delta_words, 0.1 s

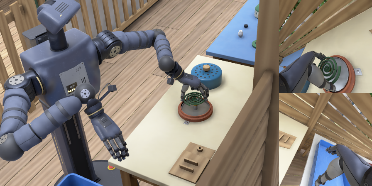R -196 1035 1048, 0 100 0, 66 0 -75, 96, tips 15 -12 123, 21 106 124, 4 106 125, -13 107 122, -28 104 102. L 126 1214 1504, 6 100 0, -99 6 10, 95, tips 15 7 124, 24 -103 125, 6 -102 125, -10 -41 62, -21 -40 56. Base. Camera 1290, -6 61 79, 99 11 0

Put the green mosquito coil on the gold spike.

R right 0 L right 1 down 6 away 1 close 15t500495501i500502501m500503500r500500500l500500500 B500500500
